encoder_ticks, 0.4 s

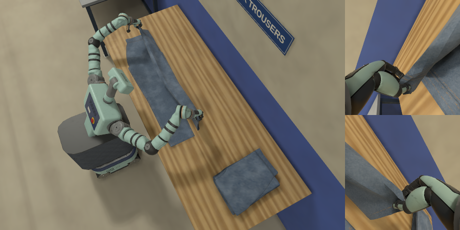R joints 147 94 -83 81 115 -98 45, 664 -425 190, 10 -17 -98, 99 1 10, 0, tips 15 28 105, 18 42 105, 3 40 107. L joints -29 114 81 73 110 -82 23, 631 553 127, 10 28 -95, -99 -1 -10, 1, tips 16 -35 104, 17 -52 103, 4 -45 108. Torso joints 8. Base. Camera 233 -1025 1710, 17 41 -90, 90 -43 -3
3715,3115,1105,2972,3355,935,2560,0,15,28,105,18,42,105,3,40,107,1715,3347,2969,2883,3296,1109,2314,1,16,-35,104,17,-52,103,4,-45,108,8,0,0,2048

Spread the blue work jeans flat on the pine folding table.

3719,3119,1107,2977,3357,930,2563,0,17,64,86,16,21,94,5,26,98,1719,3342,2972,2888,3295,1103,2318,0,17,-64,87,17,-41,99,4,-26,97,8,1,0,2048
